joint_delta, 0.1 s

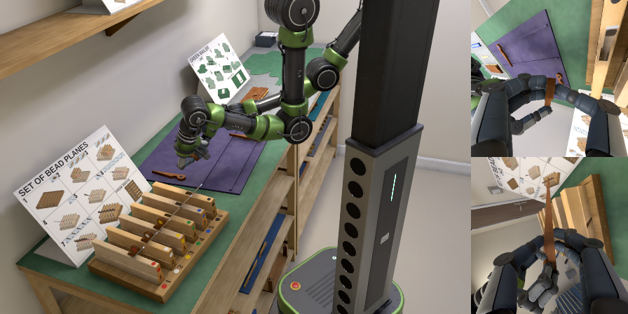R joints -64 31 47 129 -39 54, 303 503 218, -10 88 -46, -1 -46 -89, 10, tips 0 -15 145, 12 12 146, -12 13 147. L joints 75 -6 126 11 -99 -145, 249 503 213, 41 -39 -82, -7 89 -45, 8, tips 0 14 129, 12 -11 131, -12 -11 131. Torso joints 830. Base. Camera -782 1038 972, 69 -47 -55, -60 -80 -8

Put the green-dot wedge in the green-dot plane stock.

R500500501499500501490t500517493i500487495m500485493 L500500500500500500492t500499499i500501499m500501499 B500500500
